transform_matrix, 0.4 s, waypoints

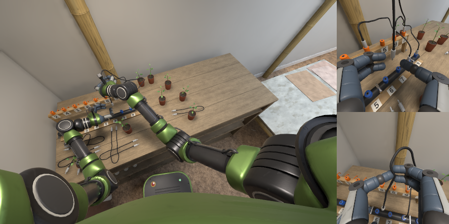R 661 279 1179, 86 40 -31, 45 -88 12, 0, tips 0 -6 130, 12 7 131, -12 8 131. L 582 305 1033, 85 -43 -31, -47 -88 -8, 27, tips 0 23 130, 12 -22 131, -12 -22 130. Base. Camera 102 -6 1707, 50 -7 -86, -13 -99 0
right matrix: 0.226 0.454 0.862 0.661 0.246 -0.882 0.401 0.279 0.943 0.122 -0.311 1.179; gripper: 0.000; thumb: 0.000 -0.006 0.130; index: 0.012 0.007 0.131; middle: -0.012 0.008 0.131
left matrix: 0.236 -0.474 0.849 0.582 -0.211 -0.877 -0.431 0.305 0.949 -0.077 -0.307 1.033; gripper: 0.027; thumb: 0.000 0.023 0.130; index: 0.012 -0.022 0.131; middle: -0.012 -0.022 0.130
base: 0.000 0.000 0.000

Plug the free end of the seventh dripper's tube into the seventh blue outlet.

right matrix: 0.225 0.455 0.862 0.660 0.247 -0.882 0.401 0.279 0.943 0.122 -0.311 1.180; thumb: 0.000 0.000 0.126; index: 0.012 0.003 0.129; middle: -0.012 0.003 0.129
left matrix: 0.234 -0.476 0.848 0.621 -0.211 -0.876 -0.434 0.286 0.949 -0.078 -0.305 1.023; thumb: 0.000 0.023 0.129
